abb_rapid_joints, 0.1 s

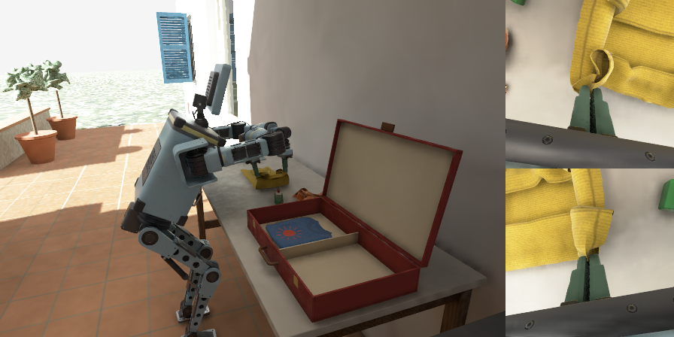R joints 131 9 -96 112 84 -85 103, 421 28 897, 23 0 -97, 0 -100 0, 3. L joints 122 13 -88 72 94 -86 -122, 591 26 897, 0 -13 -99, 0 99 -13, 3. Torso joints 353. Base. Camera -116 -1568 1480, 29 90 -31, 95 -32 -3
T_ROB_R: MoveAbsJ [130.6,9.3,-96.3,111.5,84.0,-85.1,102.6], vmax, fine, tool0;
T_ROB_R: g_MoveTo 3.3;
T_ROB_L: MoveAbsJ [121.7,13.2,-87.8,71.6,93.6,-86.1,-121.9], vmax, fine, tool0;
T_ROB_L: g_MoveTo 3.2;
Set_torso [353.2];
Set_base [0.0,0.0,0.0];

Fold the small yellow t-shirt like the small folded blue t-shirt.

T_ROB_R: MoveAbsJ [131.6,6.3,-94.2,107.8,86.4,-86.4,101.7], vmax, fine, tool0;
T_ROB_R: g_MoveTo 6.0;
T_ROB_L: MoveAbsJ [122.6,17.0,-86.4,74.1,95.4,-86.2,-123.1], vmax, fine, tool0;
T_ROB_L: g_MoveTo 0.0;
